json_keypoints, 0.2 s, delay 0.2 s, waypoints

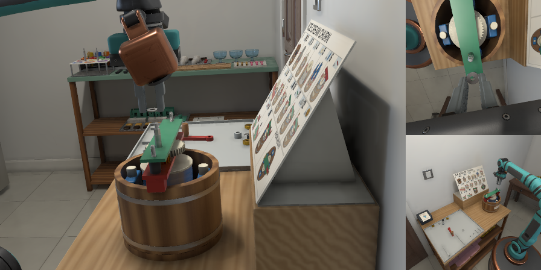R 569 13 1100, 0 1 -100, 94 34 0, 19. Camera 930 -628 1284, -37 87 -32, 93 37 -7
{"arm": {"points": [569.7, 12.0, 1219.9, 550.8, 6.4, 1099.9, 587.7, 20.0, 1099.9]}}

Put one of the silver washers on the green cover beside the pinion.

{"arm": {"points": [574.4, -9.9, 1170.7, 564.4, -13.1, 1050.8, 583.3, -6.1, 1050.7]}}
